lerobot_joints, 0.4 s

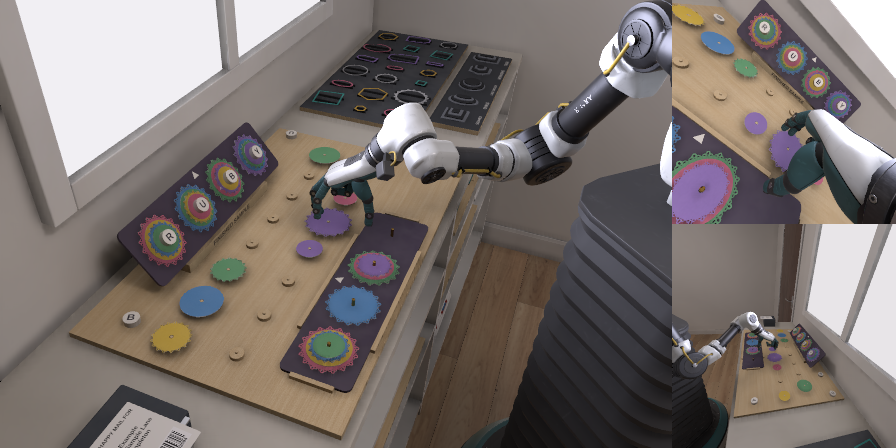R joints -1 29 115 3 -84 47, 421 -404 73, 1 0 -100, 79 -61 1, 83, tips 15 -2 124, 24 95 125, 6 95 126, -10 40 66, -21 39 60. Torso joints 382. Base. Camera 793 435 756, -31 -73 -61, -93 38 2
{"j1.pos": -0.9, "j2.pos": 29.1, "j3.pos": 115.0, "j4.pos": 3.1, "j5.pos": -84.3, "j6.pos": 46.6, "grip.pos": 86, "thumb_x.pos": 15.3, "thumb_y.pos": -2.1, "thumb_z.pos": 124.2, "index_x.pos": 23.8, "index_y.pos": 95.5, "index_z.pos": 125.2, "middle_x.pos": 6.3, "middle_y.pos": 95.3, "middle_z.pos": 125.5, "ring_x.pos": -10.1, "ring_y.pos": 40.2, "ring_z.pos": 65.7, "little_x.pos": -21.5, "little_y.pos": 39.1, "little_z.pos": 59.8, "t1.pos": 381.6, "forward.pos": 0.0, "left.pos": 0.0, "turn_left.pos": 0.0}

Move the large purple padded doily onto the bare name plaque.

{"j1.pos": 2.2, "j2.pos": 32.2, "j3.pos": 105.6, "j4.pos": 1.5, "j5.pos": -82.9, "j6.pos": 55.8, "grip.pos": 86, "thumb_x.pos": 15.3, "thumb_y.pos": -2.0, "thumb_z.pos": 124.3, "index_x.pos": 23.7, "index_y.pos": 95.3, "index_z.pos": 125.4, "middle_x.pos": 6.3, "middle_y.pos": 95.5, "middle_z.pos": 125.5, "ring_x.pos": -10.2, "ring_y.pos": 40.2, "ring_z.pos": 65.8, "little_x.pos": -21.2, "little_y.pos": 39.4, "little_z.pos": 59.9, "t1.pos": 381.6, "forward.pos": 0.0, "left.pos": -0.1, "turn_left.pos": 0.0}
